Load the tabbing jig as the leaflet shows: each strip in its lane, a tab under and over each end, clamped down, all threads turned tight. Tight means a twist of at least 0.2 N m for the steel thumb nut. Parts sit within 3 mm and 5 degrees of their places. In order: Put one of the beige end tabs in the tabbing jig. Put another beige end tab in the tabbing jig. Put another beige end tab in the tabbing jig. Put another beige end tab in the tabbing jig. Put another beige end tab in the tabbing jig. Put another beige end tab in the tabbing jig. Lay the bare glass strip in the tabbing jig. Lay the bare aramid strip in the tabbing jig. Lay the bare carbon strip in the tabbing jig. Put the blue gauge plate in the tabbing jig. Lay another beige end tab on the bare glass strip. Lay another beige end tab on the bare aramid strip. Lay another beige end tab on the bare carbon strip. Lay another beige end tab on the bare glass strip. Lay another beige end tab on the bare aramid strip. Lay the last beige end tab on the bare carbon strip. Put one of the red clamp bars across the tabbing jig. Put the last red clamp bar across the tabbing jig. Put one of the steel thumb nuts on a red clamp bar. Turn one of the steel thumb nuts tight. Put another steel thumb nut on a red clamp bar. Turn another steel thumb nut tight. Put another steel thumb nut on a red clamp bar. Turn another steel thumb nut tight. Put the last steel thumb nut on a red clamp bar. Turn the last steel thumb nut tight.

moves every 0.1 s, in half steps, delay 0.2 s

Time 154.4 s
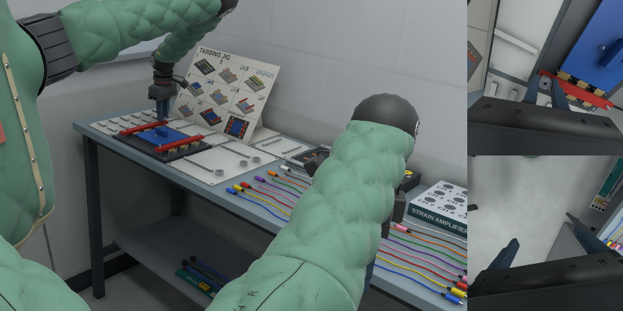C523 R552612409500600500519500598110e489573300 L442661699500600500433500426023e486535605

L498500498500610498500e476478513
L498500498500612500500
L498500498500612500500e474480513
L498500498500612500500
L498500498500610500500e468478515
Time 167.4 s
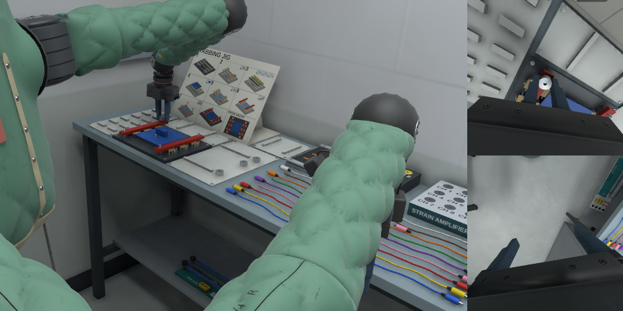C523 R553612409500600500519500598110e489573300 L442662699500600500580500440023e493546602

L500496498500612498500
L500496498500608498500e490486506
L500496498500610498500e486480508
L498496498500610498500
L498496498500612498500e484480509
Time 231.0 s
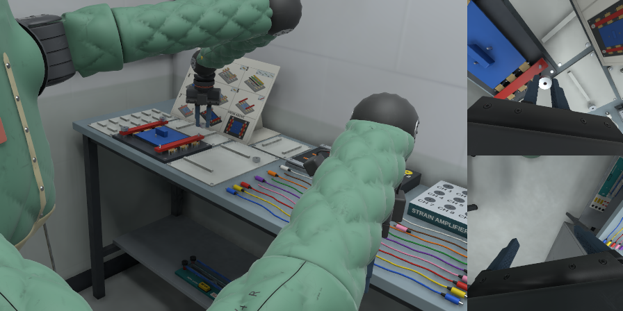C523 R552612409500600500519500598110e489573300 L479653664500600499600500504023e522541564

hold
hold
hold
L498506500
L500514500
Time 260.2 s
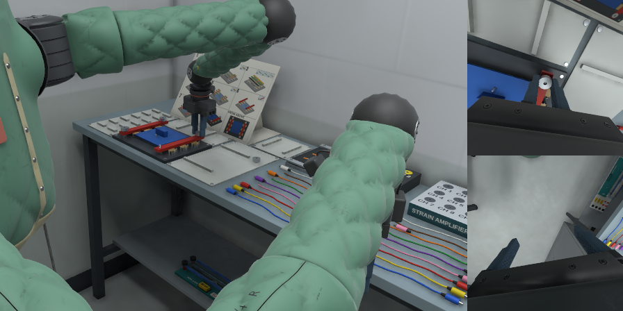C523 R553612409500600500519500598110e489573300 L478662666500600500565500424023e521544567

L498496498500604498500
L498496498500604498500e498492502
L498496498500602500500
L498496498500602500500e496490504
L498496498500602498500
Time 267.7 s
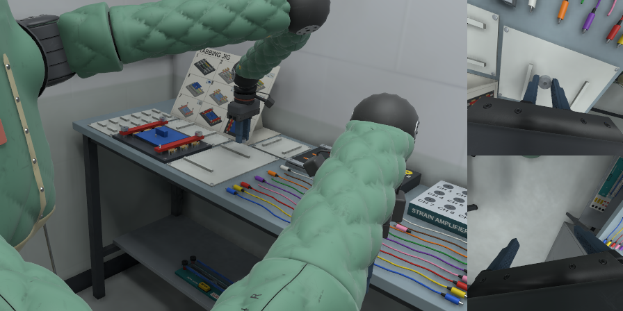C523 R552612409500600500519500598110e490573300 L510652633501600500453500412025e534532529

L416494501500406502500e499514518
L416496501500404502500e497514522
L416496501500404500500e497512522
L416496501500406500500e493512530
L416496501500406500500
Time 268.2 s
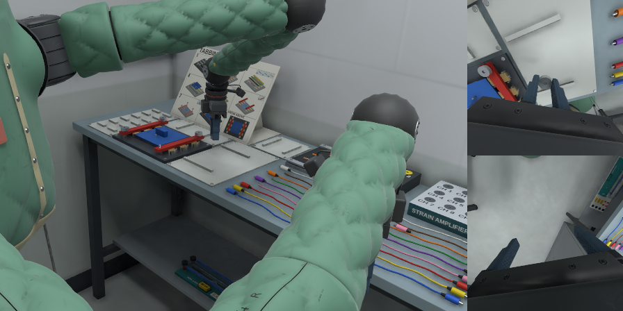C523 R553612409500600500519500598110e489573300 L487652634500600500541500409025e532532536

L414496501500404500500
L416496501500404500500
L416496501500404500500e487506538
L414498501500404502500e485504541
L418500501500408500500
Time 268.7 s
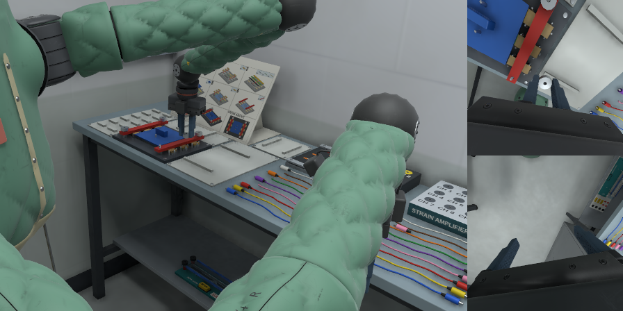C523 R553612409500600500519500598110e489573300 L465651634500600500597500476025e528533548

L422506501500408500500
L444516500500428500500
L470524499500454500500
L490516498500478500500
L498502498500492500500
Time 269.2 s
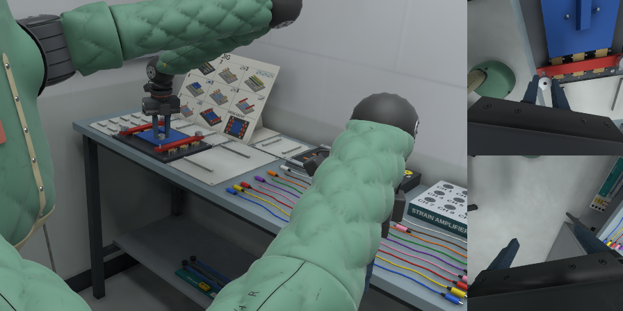C523 R552612409500600500519500598110e489573300 L449656635500600500589500546025e523535560

hold
L496496498
L496498498
L498506498
L498512498
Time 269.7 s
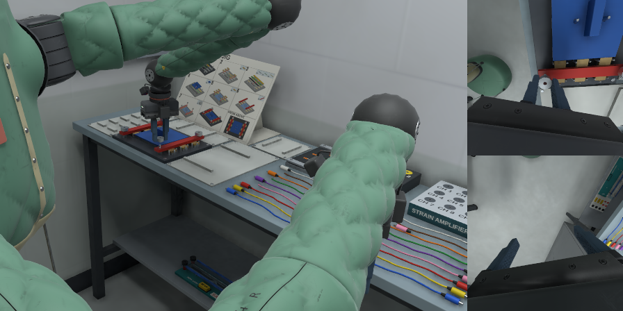C523 R553612409500600500519500598110e489573300 L448656635500600500587500549025e523536561

L498512500
L498510498
L498508498
L498504498
L498502498
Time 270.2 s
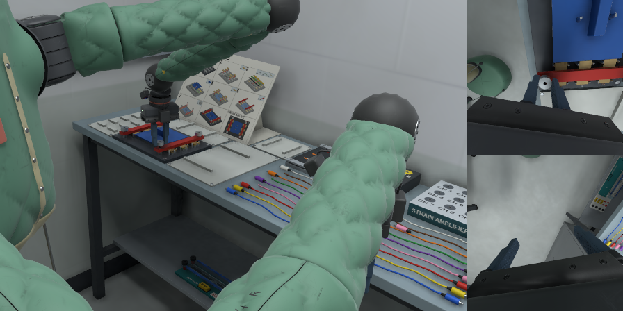C523 R553612409500600500519500598110e489573300 L448660635500600500587500549025e523538562

L498502498500508500500
L498502498500546500500
L498502498500588500500
L498502498500606500500
L498502498500608500500
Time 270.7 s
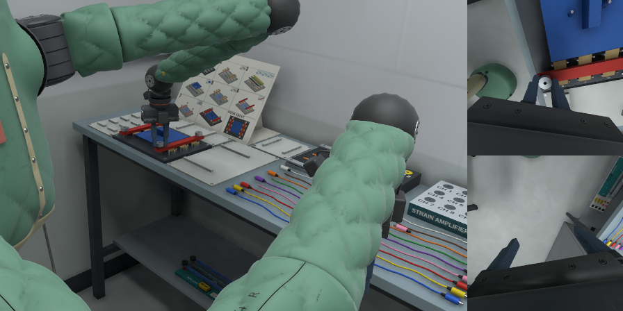C523 R552612409500600500519500598110e490573300 L448661635500600500599500517024e524540561

L498502498500612500500
L498502498500612500500
L496502498500612500500
L496502498500610500500
L496502498500612500500
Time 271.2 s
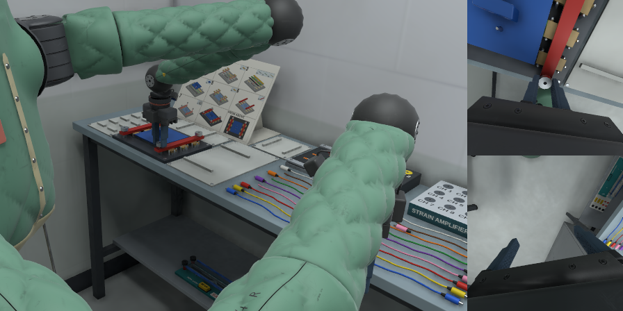C523 R553612409500600500519500598110e490573300 L448661635500600500565500424024e526546558

L498500498500612500500
L498500498500612500500
L496500498500614500500
L496500498500612500500
L496500498500612500500
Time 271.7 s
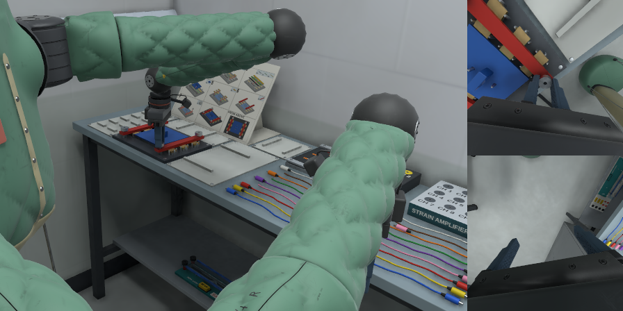C523 R553612409500600500519500598110e490573300 L448661635500600500467500406023e528554555

L496500498500612500500
L496500498500612500500
L496500498500612500500
L496500498500614500500
L496500498500610500500
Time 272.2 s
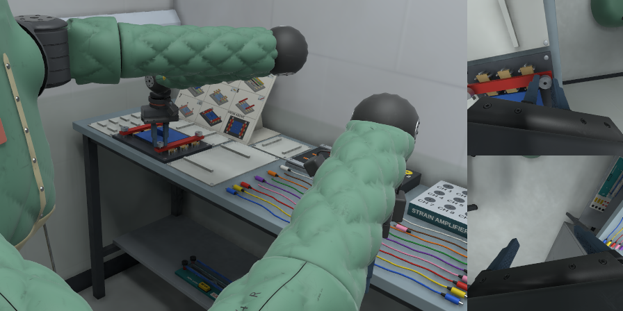C523 R553612409500600500519500598110e489573300 L448661635500600500402500482023e529563551

L496500500500612500500
L498500500500610500500e505542476
L498500500500612500500
L498500500500610500500
L498500500502612500500
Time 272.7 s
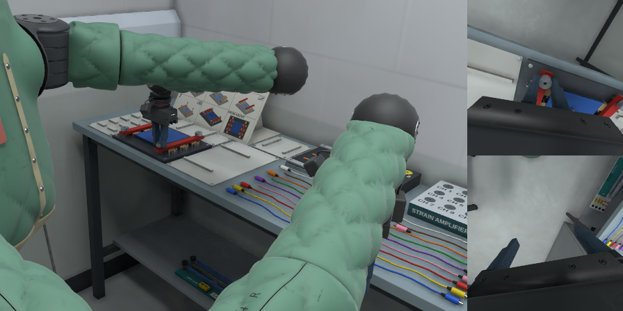C523 R552612409500600500519500598110e489573300 L448661635500600500434500575023e530574547

L498500498502612500500
L498500498500604500500
L498500500500566500500
hold
hold
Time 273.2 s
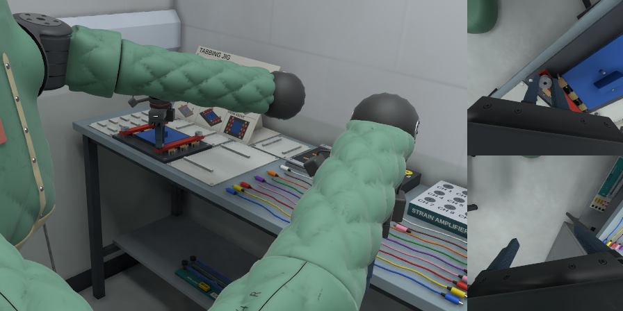C523 R553612409500600500519500598110e490573300 L448661635500600500518500598023e529587543

L498500500500502500500
hold
hold
L498500500500500500510
hold
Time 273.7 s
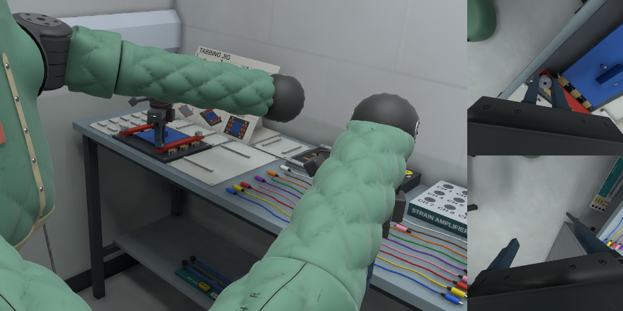C523 R553612409500600500519500598110e490573300 L448661635500600500520500598023e529587543

hold
hold
L498496496500492500500
L498496496500454500500
L498496498502414500500e508456502
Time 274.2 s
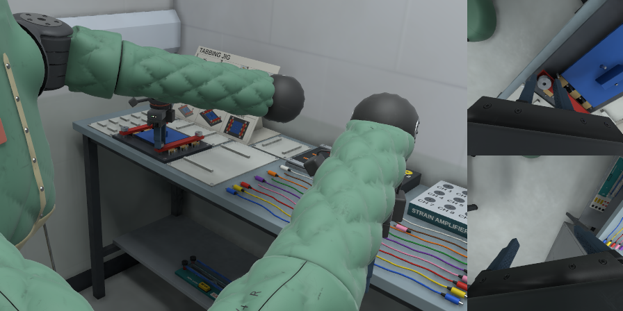C523 R553612409500600500519500598110e490573300 L448661635500600499518501598033e529587543

L498496500502394500500
L496496500500390500500
L496496498500390500500
L498498498500392500500
L498496498500392500500
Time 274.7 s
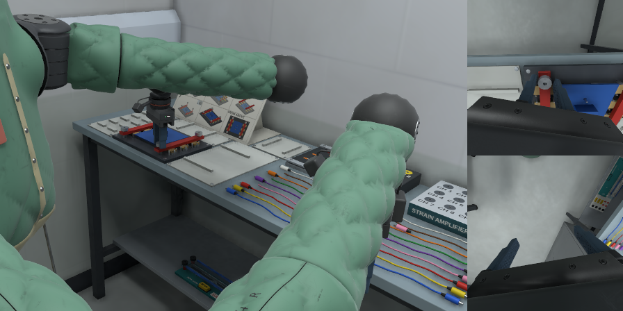C523 R553612409500600500519500598110e490573300 L448661635500600500430500572033e530574547

L498496498500390500500
L498496498500388498500
L498496500500388500500
L498496500500390500500
L498496498500390500500
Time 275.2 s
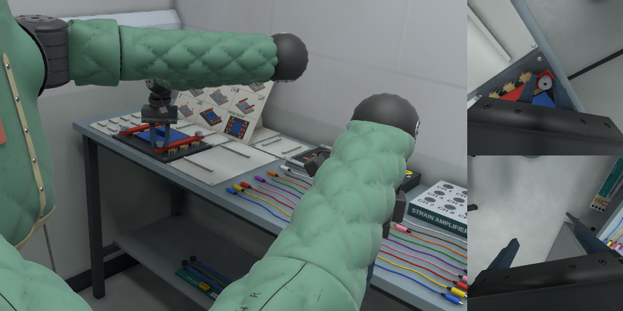C523 R553612409500600500519500598110e489573300 L448661635500600500403500476033e529563552

L496496498500390500500
L498498498500390500500
L498498498500390500500
L498496498500392500500
L498496498500392500500
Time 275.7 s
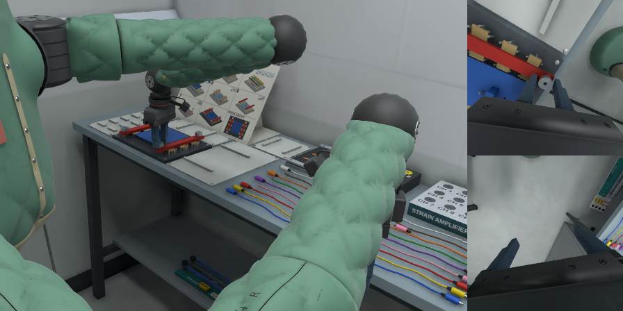C523 R553612409500600500519500598110e489573300 L448661635500600500472500404033e528554555

L498496498500390500500e496468504
L496496498500390500500
L498496500500390500500
L498496500502390500500
L498496498502390500500
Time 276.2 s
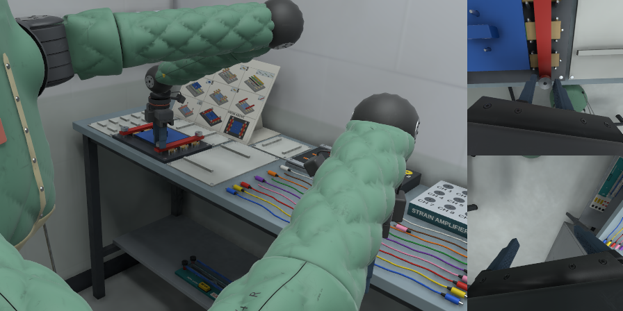C523 R553612409500600500519500598110e489573300 L448661635500600499569499427033e525545559

L498496498500388500500
L498496498500392500500
L496496498500392500500
L496496498500396500500
L498496500500436500500
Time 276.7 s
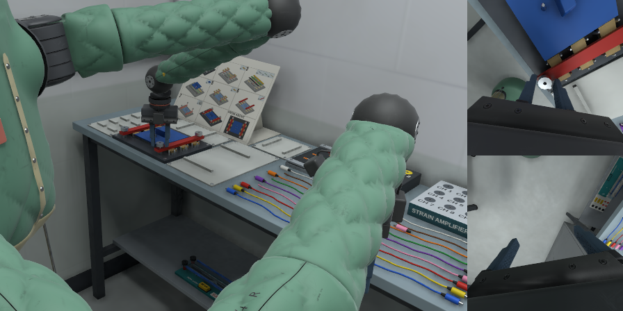C523 R553612409500600500519500598110e489573300 L448661635500600500597500522033e523539561

L498496498500476500500
L498498498
L498498498500502500479
hold
hold
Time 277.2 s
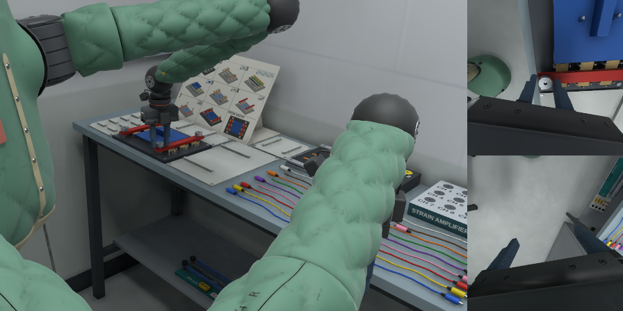C523 R553612409500600500519500598110e489573300 L448661635500600500587500549033e523538562

L498496500
hold
hold
L498496498500546500500
L498496498500592500500
L498496498500610500500
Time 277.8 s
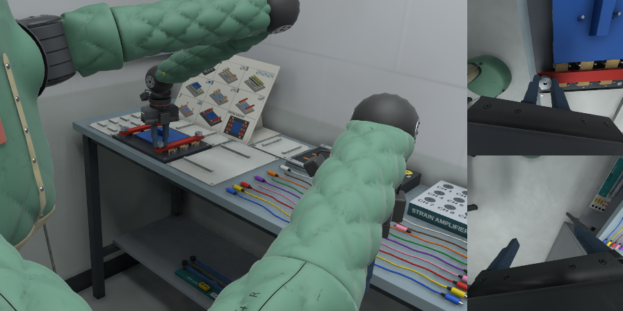C523 R553612409500600500519500598110e489573300 L448661635500600500593500537023e523539562

L498496498500610500500
L498496500500612500500
L498496500500612500500
L498496500500610500500
L498496498500610500500
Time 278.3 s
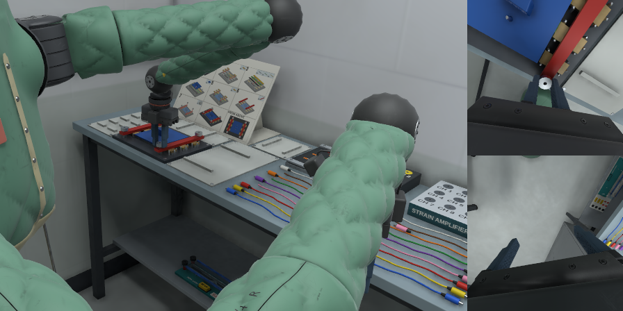C523 R553612409500600500519500598110e489573300 L448661635500600500579500438023e525544559

L498496498500612500500
L498496498500608500500
L498496498500610500500
L498496498500610500500
L498496498500610500500
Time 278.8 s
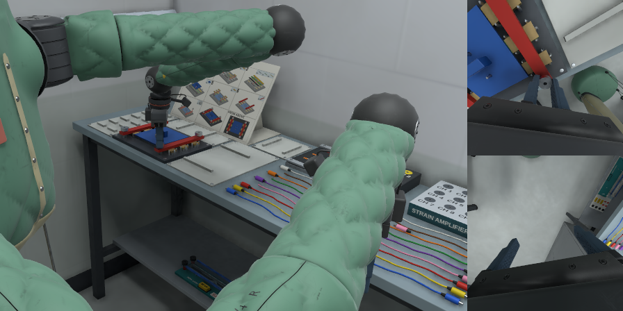C523 R553612409500600500519500598110e489573300 L448661635500600500486500401023e527552556

L498496498500612500500
L498496498500608500500
L498496498500610500500
L498496498500610500500
L498496498500610500500
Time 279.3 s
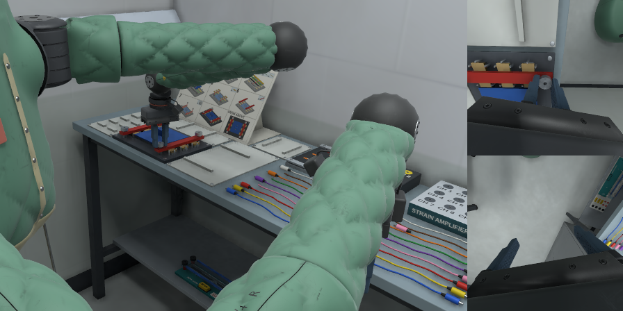C523 R553612409500600500519500598110e489573300 L448661635500600500407500462023e529561552

L498496498500612500500
L498496498500610500500
L498496498500612500500
L496496498500612500500e503542478
L496496498500608500500
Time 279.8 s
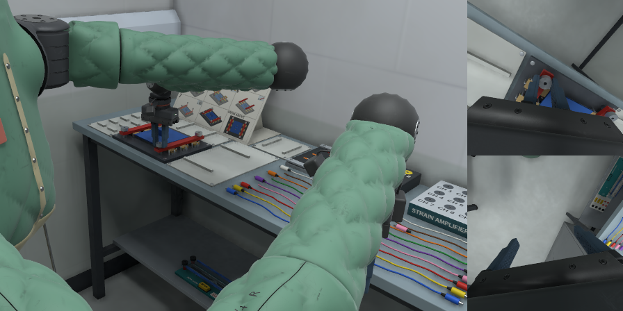C523 R553612409500600500519500598110e489573300 L448661635500600500421500561023e530572548

L496496498500610500500
L496496498500612500500
L496496498500604500510
L496496498500566500500
hold
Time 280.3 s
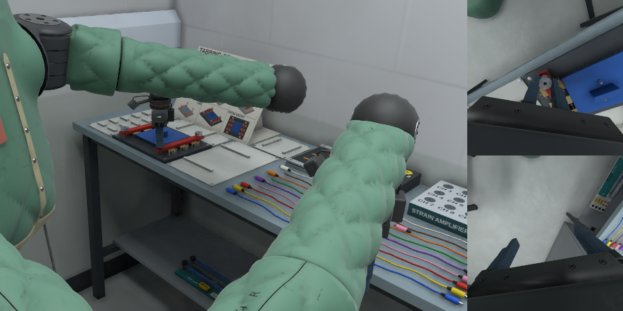C523 R553612409500600500519500598110e489573300 L448661635500600500511500599023e530585544

hold
hold
L498498500500500500500
hold
hold
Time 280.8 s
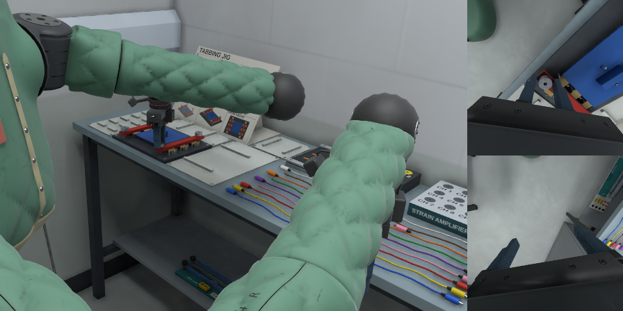C523 R552612409500600500519500598110e489573300 L448661635500600500520500598033e529586544

L498496498
L498496498500492500500
L498496498500454500500
L498496498500412500500
L498496498500392500500e508444506
L498496500500390500500
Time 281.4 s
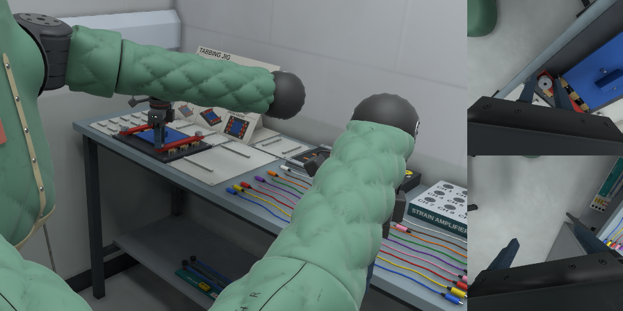C523 R553612409500600500519500598110e489573300 L448661635500600500497500600033e530582545

L498496500500390500500
L498498498500390500500
L498496498500390500500
L496496498500390500500
L498496498500392500500
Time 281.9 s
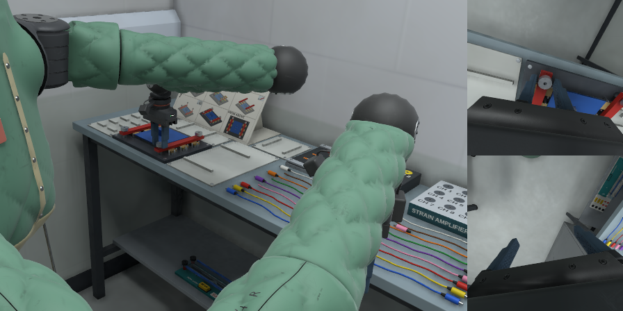C523 R553612409500600500519500598110e489573300 L448661635500600500412500547033e530568550

L498496498500392500500
L498496500500390500500
L498496498500388500500
L498498498500390500500
L498498498500392500500
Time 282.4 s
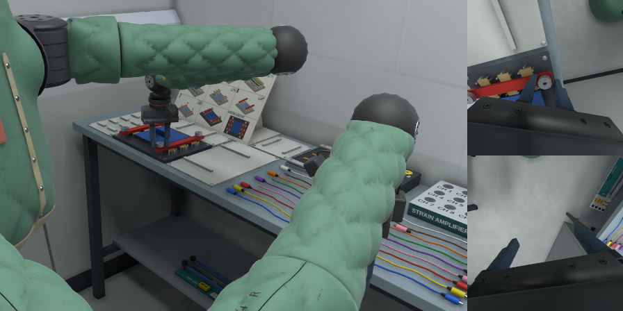C523 R553612409500600500519500598110e489573300 L448661635500600500415500447033e529558553

L498496500500390500500
L498496500500390500500
L498496498500390500500
L498496498500392500500
L496496498500388500500
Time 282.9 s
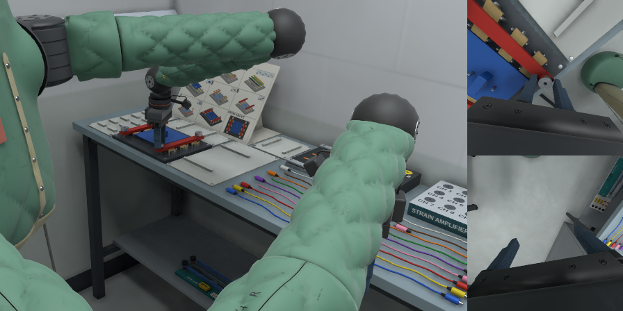C523 R553612409500600500519500598110e489573300 L448661635500600500502500400033e527550557

L498496498500388500500
L498496500500390500500
L498496500500390500500
L498496498500390500500
L498496498500390500500
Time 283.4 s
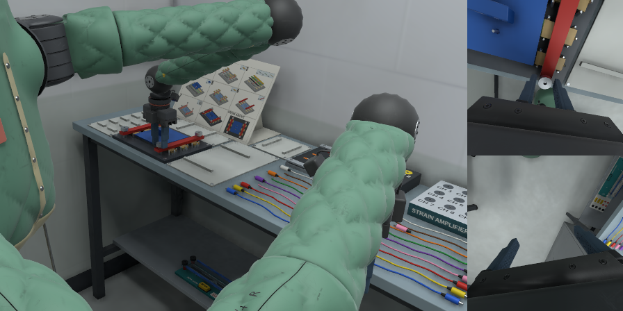C523 R553612409500600500519500598110e489573300 L448661635500600500588499452033e524543560

L498498498500388500500
L496498498500400502500
L498496498500438500500
L498496498500478500500
L498496498500496500500
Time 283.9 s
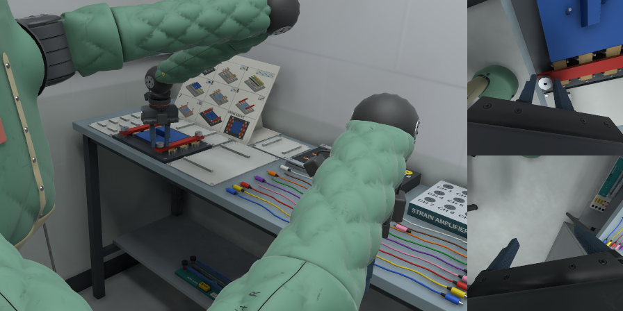C523 R553612409500600500519500598110e489573300 L448661635500600500589500545033e523538562

L498496500500500500479
hold
hold
L498498498
hold
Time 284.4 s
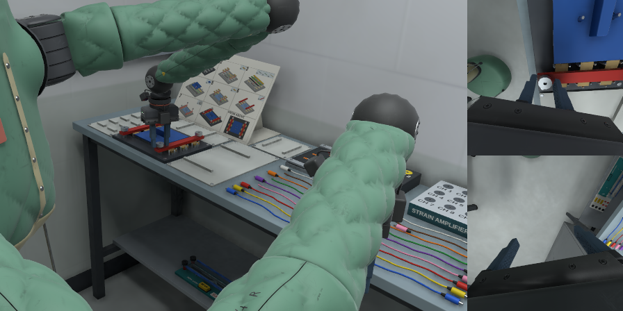C523 R553612409500600500519500598110e489573300 L448661635500600500587500549024e523538562

hold
L498498498500546500500
L498498498500594500500
L498498498500612500500
L498498498500610500500
L498498498500608500500
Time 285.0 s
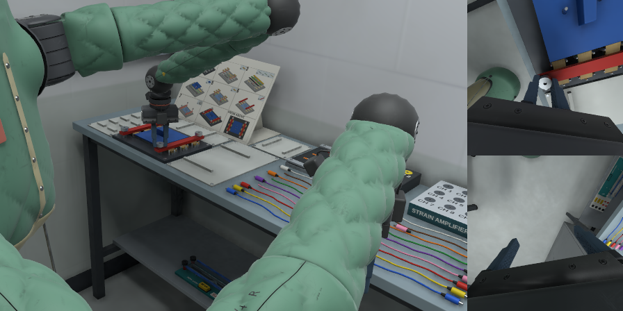C523 R553612409500600500519500598110e489573300 L448661635500600500600500506023e524541561

L496498498500612500500
L496498498500610500500
L496498498500608500500
L498498498500610500500
L498498498500610500500
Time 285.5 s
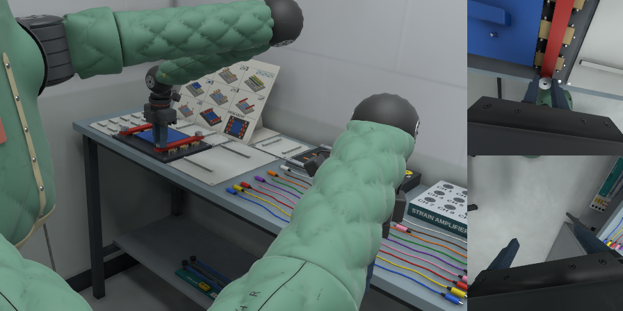C523 R553612409500600500519500598110e489573300 L448661635500600500556500417023e526547558

L496498498500612500500
L496498498500610500500e509526482
L496498498500610500500
L496498498500610500500
L496498498500608500500
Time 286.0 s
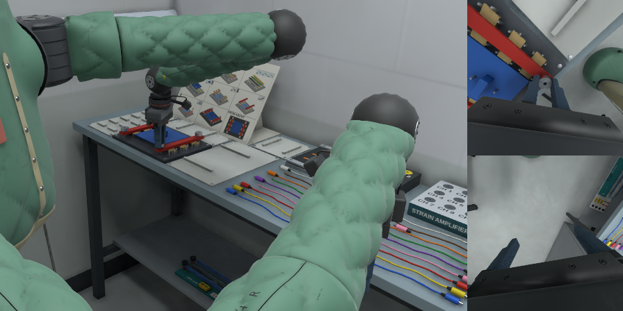C523 R553612409500600500519500598110e489573300 L448661635500600500456500410023e528554555

L498498498500610500500
L498498498500610500500
L498498498500608500500
L496498498500610500500
L498498498500612500500
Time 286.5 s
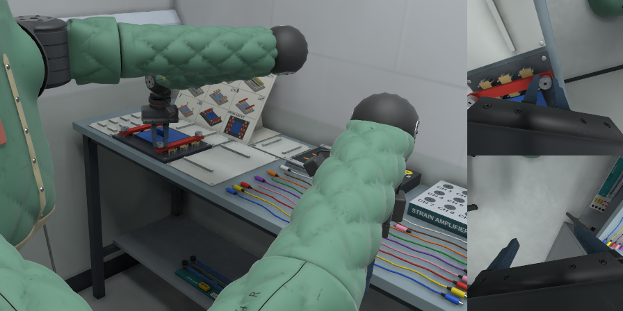C523 R553612409500600500519500598110e489573300 L448661635500600500400500492023e530564551

L498498498500610500500
L498498498500610500500
L498498498500612500500
L498498498500610500500
L498498498500610500500
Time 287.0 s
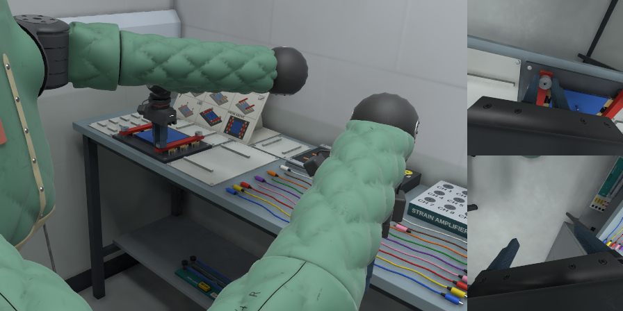C523 R553612409500600500519500598110e489573300 L448661635500600500443500582023e530576547

L498498498500604500510e499546476
L498498498500566500500
hold
hold
hold
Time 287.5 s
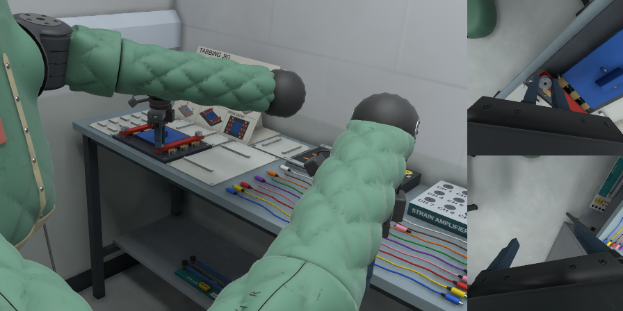C523 R553612409500600500519500598110e489573300 L448661635500600500520500598033e530585544

hold
L498496500500454500500
L498496500500408500500
L498496498500392500500
L496496498500388500500
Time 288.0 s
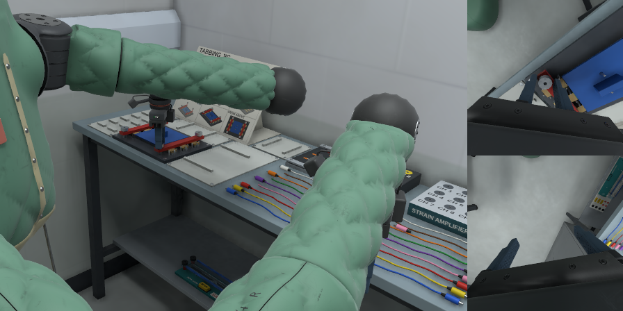C523 R553612409500600500519500598110e490573300 L449661635500600500487500599033e530581545

L496496498500388500500
L498496500500390500500e502452508
L498496500500388500500
L498496498500390500500
L498496498500392500500
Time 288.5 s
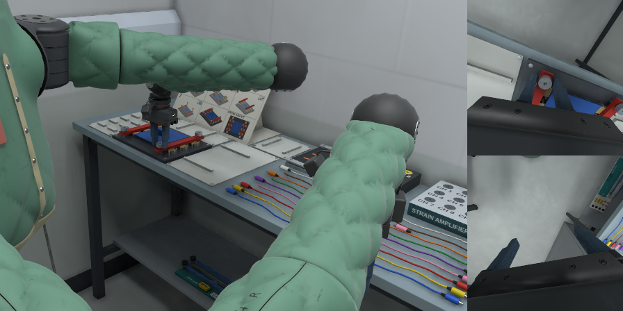C523 R553612409500600500519500598110e489573300 L448661635500600500407500537033e530567550

L498496498500390500500
L498498498500390500500
L498498498500388500500
L498496498500390500500
L496496498500392500500
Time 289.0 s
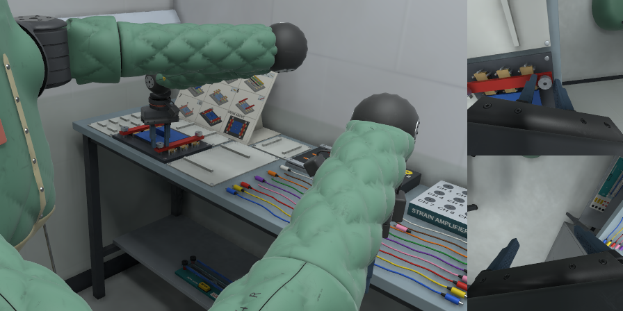C523 R553612409500600500519500598110e489573300 L448662635500600500421500438033e528557554

L498496498500390500500
L498496500500390500500
L498496500500388500500
L496496498500390500500
L498496498500390500500
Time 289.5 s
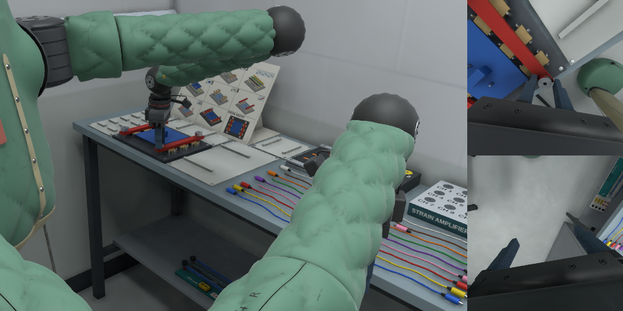C523 R553612409500600500519500598110e490573300 L448661635500600500513500401033e527549557

L498496498500390500500
L498498500500392500500
L498498500500388500500
L498496498500390500500
L498496498500390500500
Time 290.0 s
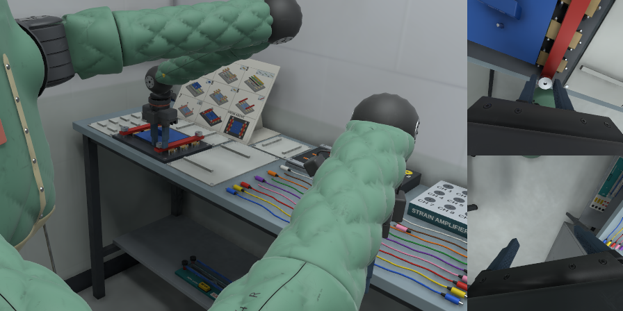C523 R553612409500600500519500598110e489573300 L448662635500600500592500461033e524543560

L498496498500388500500e496478502
L498496498500398500500
L498496498500436500500
hold
hold
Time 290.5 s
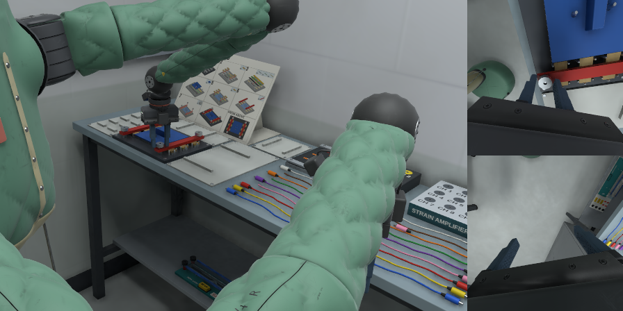C523 R552612409500600500519500598110e489573300 L448661635500600500588500548033e522537563

L498496500500500500479
hold
hold
hold
L498498498
